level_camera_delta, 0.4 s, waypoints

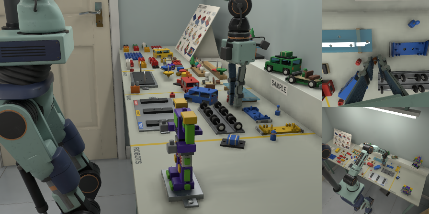R 225 326 1044, 0 100 -1, 37 -1 -93, 14. Base. Camera 349, 0 32 95, 100 1 0

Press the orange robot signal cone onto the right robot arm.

R500476499500499500493 B500500500
